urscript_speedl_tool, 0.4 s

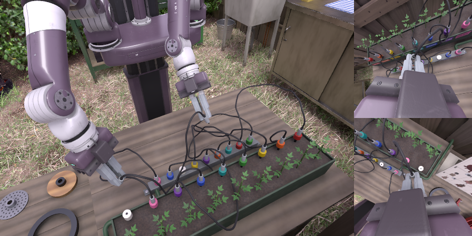R -173 449 260, 32 93 -15, -44 1 -90, 11. L 56 457 466, 32 70 -64, -92 39 -3, 11. Base. Camera 706, -5 70 71, 100 6 0

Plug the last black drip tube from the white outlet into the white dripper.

speedl(in_tool([-0.035, 0.049, 0.092, -0.14, 0.55, 0.19]), a=5) # right
rq_move(255) # right
speedl(in_tool([0.003, 0.192, 0.124, -0.23, 0.02, -0.61]), a=5) # left
rq_move(255) # left
set_base([0.000, 0.000, 0.000])
